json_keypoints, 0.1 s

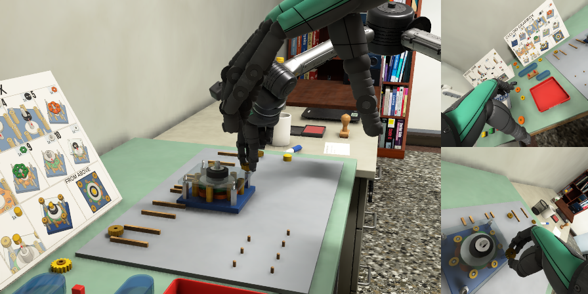R 558 -265 77, 1 1 -100, 40 -92 0, 16, tips 12 32 124, 24 65 125, 6 61 125, -10 43 56, -22 41 51. L 423 293 307, 0 0 -100, -100 0 0, 96, tips 15 12 123, 21 -106 124, 4 -106 125, -13 -107 122, -28 -104 102. Base. Camera 401 732 408, 21 -94 -28, -98 -22 1
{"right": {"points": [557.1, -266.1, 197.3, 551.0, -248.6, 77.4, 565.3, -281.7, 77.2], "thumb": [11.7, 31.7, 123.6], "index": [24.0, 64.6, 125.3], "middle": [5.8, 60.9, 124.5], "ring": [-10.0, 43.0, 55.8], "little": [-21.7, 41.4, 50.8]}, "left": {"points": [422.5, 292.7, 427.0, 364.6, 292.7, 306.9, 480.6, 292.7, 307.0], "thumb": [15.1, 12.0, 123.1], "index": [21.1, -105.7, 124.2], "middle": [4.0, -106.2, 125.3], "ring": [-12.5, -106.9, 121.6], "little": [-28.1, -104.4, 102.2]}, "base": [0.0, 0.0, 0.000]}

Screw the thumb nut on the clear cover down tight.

{"right": {"points": [561.3, -265.8, 196.9, 556.3, -255.3, 76.9, 566.4, -276.0, 76.9], "thumb": [12.2, 32.6, 123.6], "index": [24.7, 64.0, 125.3], "ring": [-10.1, 42.7, 55.8], "little": [-21.0, 40.7, 51.4]}, "left": {"points": [422.9, 292.4, 427.0, 365.0, 292.4, 306.9, 481.0, 292.4, 307.0]}}
